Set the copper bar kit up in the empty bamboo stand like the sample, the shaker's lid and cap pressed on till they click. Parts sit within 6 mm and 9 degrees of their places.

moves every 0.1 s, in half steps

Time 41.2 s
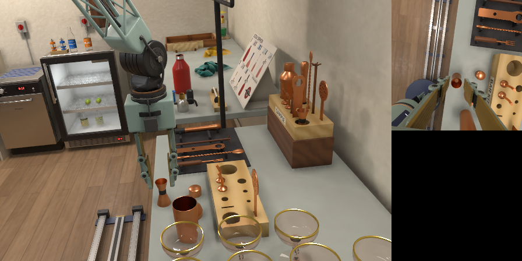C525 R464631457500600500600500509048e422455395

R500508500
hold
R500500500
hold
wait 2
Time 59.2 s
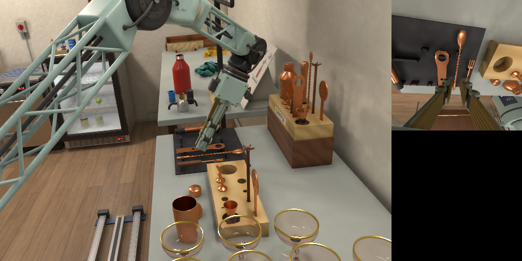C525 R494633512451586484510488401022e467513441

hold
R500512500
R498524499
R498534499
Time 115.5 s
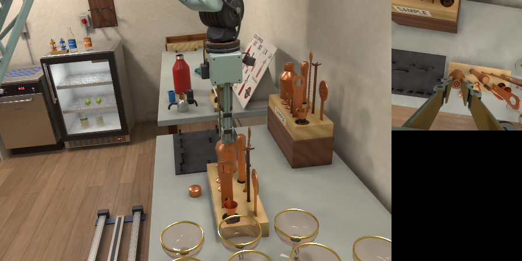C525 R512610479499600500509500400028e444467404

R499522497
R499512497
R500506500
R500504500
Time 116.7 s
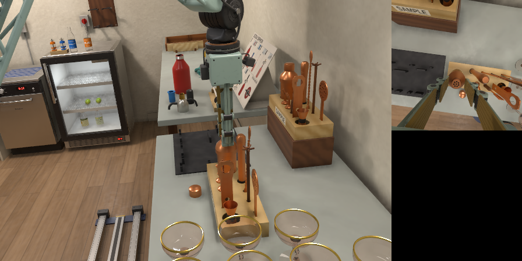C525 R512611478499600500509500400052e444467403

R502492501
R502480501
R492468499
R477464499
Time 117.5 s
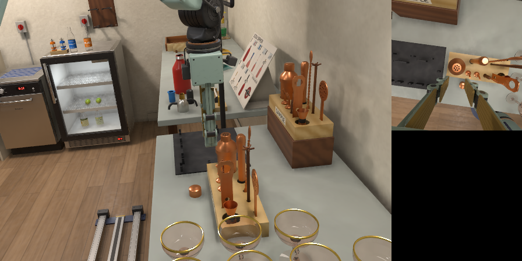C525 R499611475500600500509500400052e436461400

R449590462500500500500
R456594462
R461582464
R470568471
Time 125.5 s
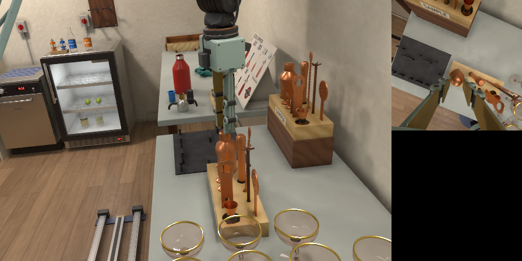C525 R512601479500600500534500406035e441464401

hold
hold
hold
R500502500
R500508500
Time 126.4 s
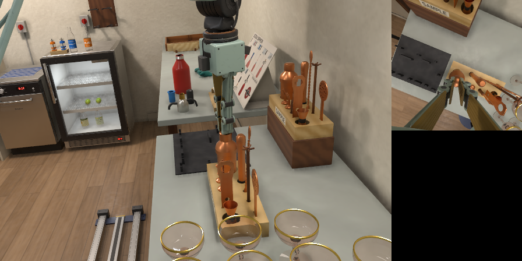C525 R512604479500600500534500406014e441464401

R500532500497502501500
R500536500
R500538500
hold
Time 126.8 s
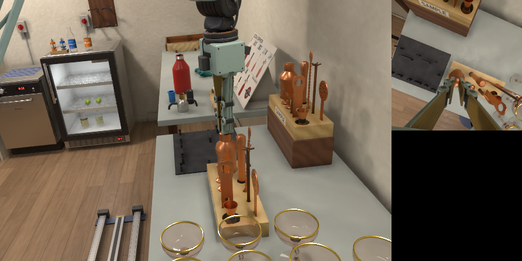C525 R512604479500600500533500406014e442465402

hold
R498530499
R498522499
R498514499500500500500
R500506500
R500504500
hold
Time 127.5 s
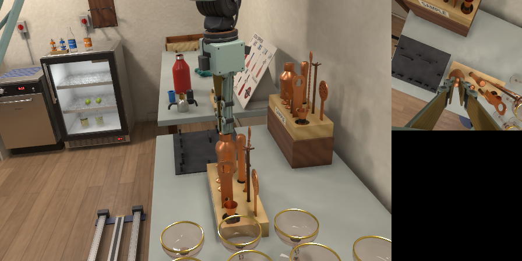C525 R512604479500600500533500406014e441465401

hold
R500492500500500500504
R501478498500498500500
R507460485500482500500
R514450471500464500500
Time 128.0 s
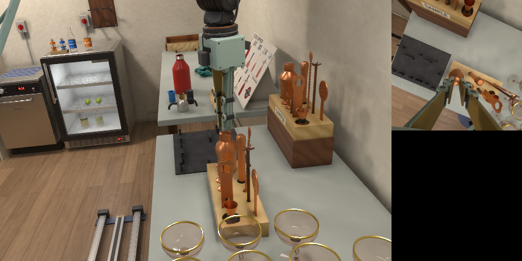C525 R513599478500600500539500408018e440463400

R522446453500446500500
R528448442500434500500
R531454439498428499500
R530458441496430499500
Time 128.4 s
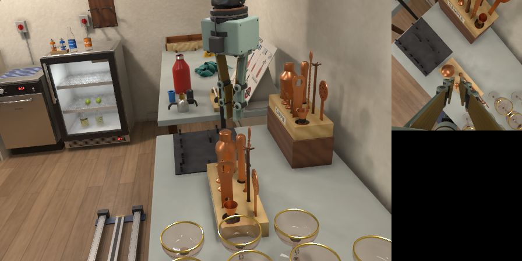C525 R518588466501600501576500435018e439458390

R528468442496430499500
R528480442497432501500
R522496446497444501500
R518510458497456501500
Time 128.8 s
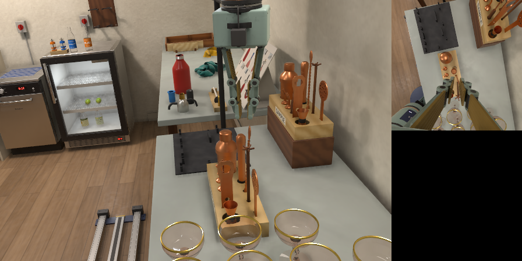C525 R524583454500600501598500479018e439456383

R509512472498470499500
R506508483498482499500
R501502492498490499500
R503502497
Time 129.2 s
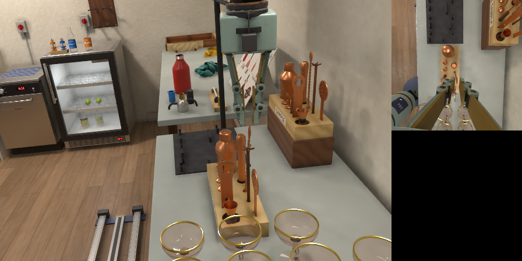C525 R526585449500600501600500496018e440456381

hold
hold
R500510500
R500522500498502499500
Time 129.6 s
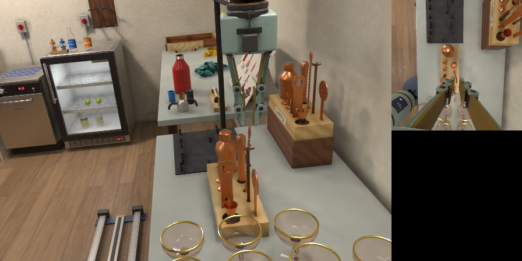C525 R526586449500600500600500496018e440456382

R500530500
R499530502
R500522500
R500516500
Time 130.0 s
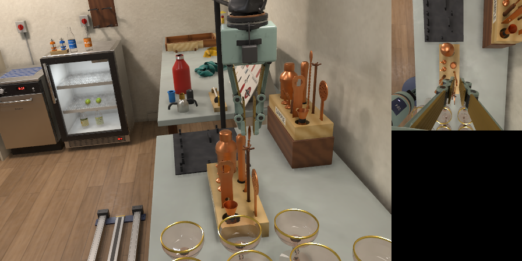C525 R526592449500600499600500495018e442457383

R496506499
R494502500
R491498501
R491500501
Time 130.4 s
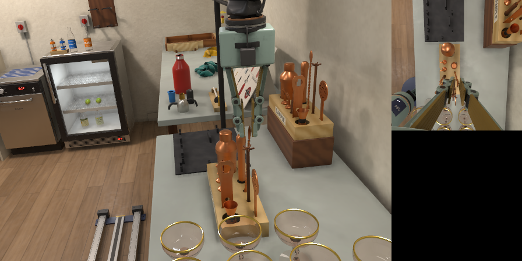C525 R525592449500600499600500495018e441457383

R492500499
R492500499
R492500499
R491500501
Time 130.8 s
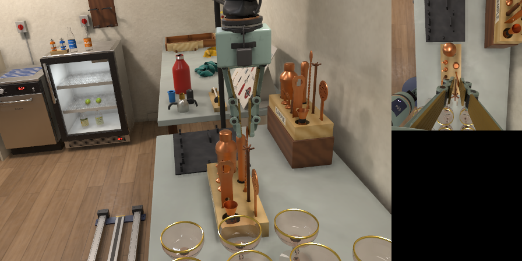C525 R523592449500600499600499495018e440456383

R492500499
R492500499
hold
hold
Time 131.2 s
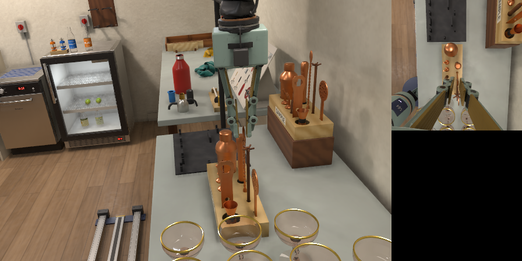C525 R521592449500600499600499495018e439456383

hold
hold
R500492500
R500482500
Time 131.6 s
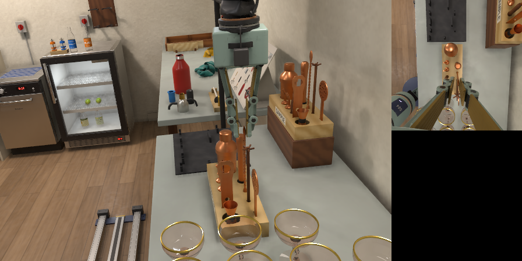C525 R521592449500600499600500495018e439456382

R500468500502500501500
R500456500
R500450500
R499452502
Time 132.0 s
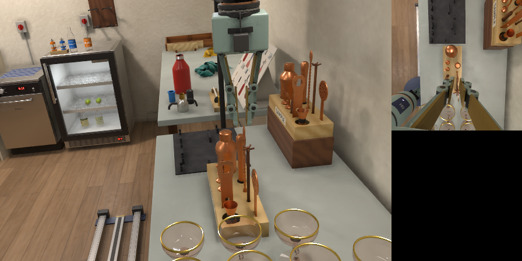C525 R521583449500600500600500495018e436454380

R500466500
R500478500
R500490500
hold
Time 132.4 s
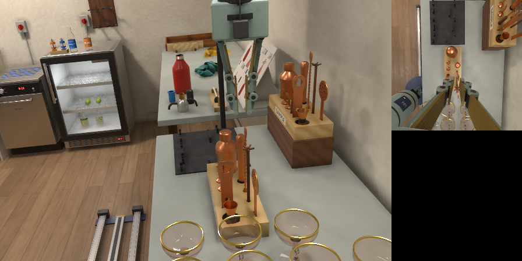C525 R521578449500600500600500495018e435453379

hold
hold
hold
hold
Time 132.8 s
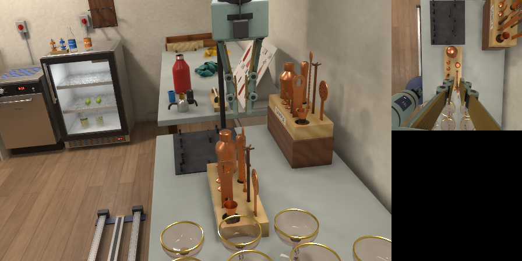C525 R521578449500600500600500495018e435453379

hold
R500502500500490500518
R501502498500476500500
R501506496500458500500
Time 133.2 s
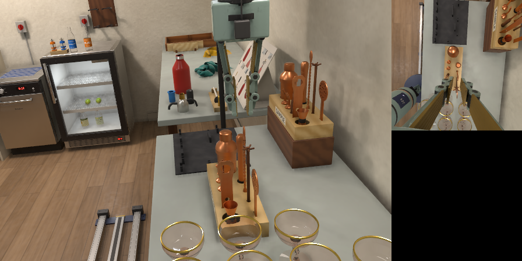C525 R521578449500600500600500503031e435453379

R501508496500442500500
R502510494500430500500
R500512494500424500500
R500512494500422500500
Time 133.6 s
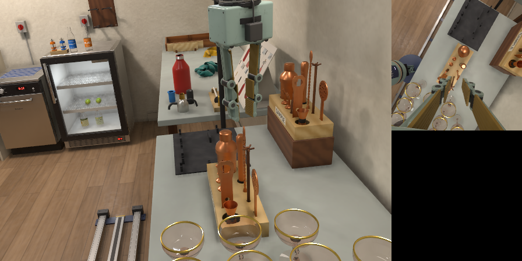C525 R521580448500600500586500551036e436453379

R502512494500422500500
R503512492500422500500
R502514494500422500500
R502514494500430500500
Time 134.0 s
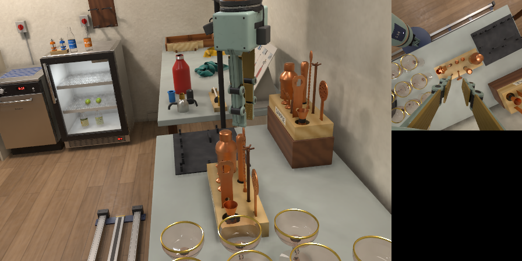C525 R522583447500600500542500591036e436454379

R502512494500442500500
R501508496501458498500
R501504498501474498500
R500500500500486500500
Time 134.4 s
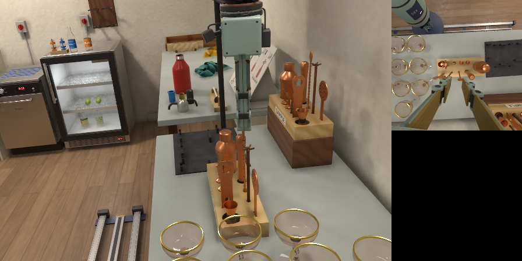C525 R522585446500600500509500600036e436454379

R500500500
hold
hold
R501502503
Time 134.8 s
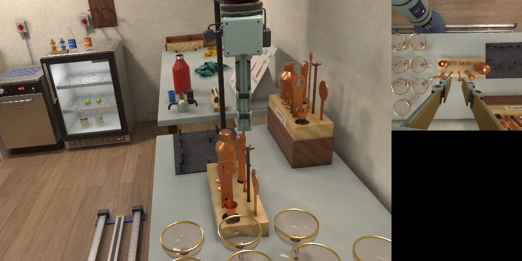C525 R522585446500600500507500600036e437454379

R499510515
R499520527
R499528521
R499530508
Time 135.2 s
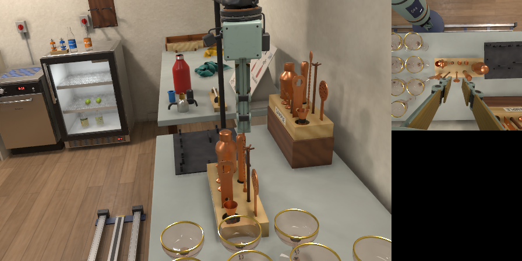C525 R522589450500600500507500600036e439455382

R498522499
R500514500
R501508498
R501504496
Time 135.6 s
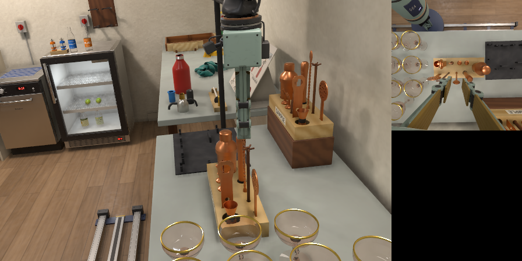C525 R522592450500600500507500600036e440456383

R502500494
R502498494
R501500496
hold
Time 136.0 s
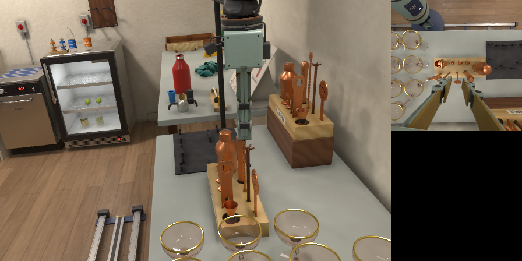C525 R522592448500600500507500600036e440456382

hold
R500498500
R500492500
R500482500
R500468500
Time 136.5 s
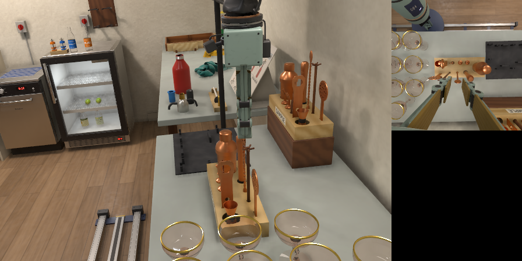C525 R522590448500600500507500600036e439456382

R500456500
R500450500
R500452500
R500466500
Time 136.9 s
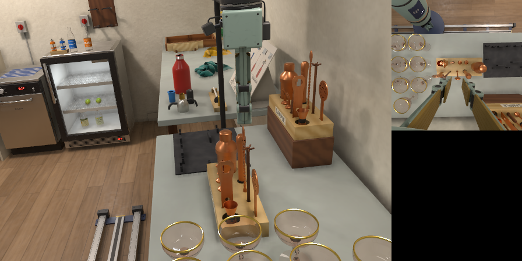C525 R522580448500600500507500600036e436454379

R500478500
R500490500
hold
hold
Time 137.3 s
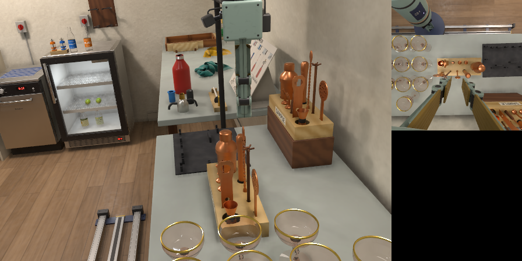C525 R522577448500600500507500600036e435453379

R496488501500500500524
R490474499
R475462498
R461460497
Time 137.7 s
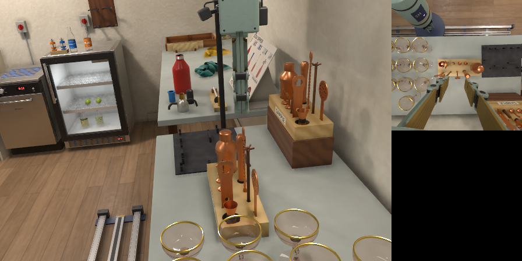C525 R520572448500600500507500600059e432452377

R444464496
R437470494
R441480495
R451486496
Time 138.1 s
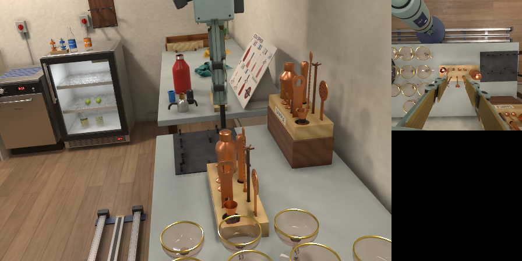C525 R507566447501600501507499600060e422447372

R469496498
R482498498
R494500500
hold
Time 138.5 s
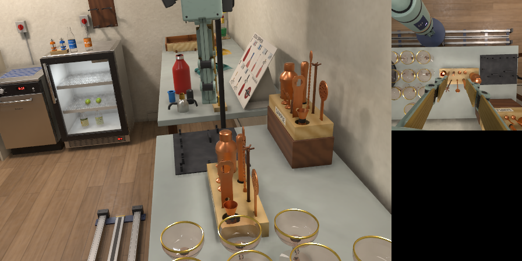C525 R502565447501600500507500600060e419446370

R500500500
hold
hold
hold
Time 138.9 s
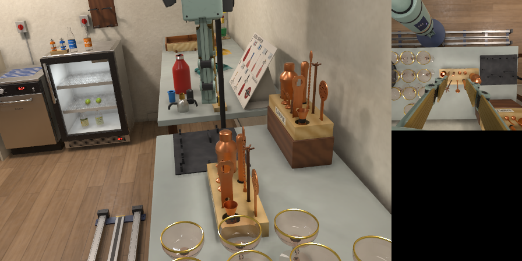C525 R502565447500600500507500600060e419446370

hold
hold
hold
hold
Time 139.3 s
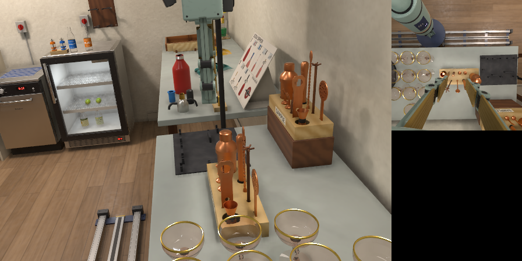C525 R502565447500600500507500600060e419446370

hold
hold
hold
hold
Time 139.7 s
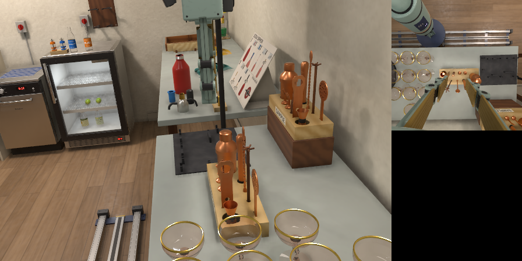C525 R502565447500600500507500600060e419446370

done
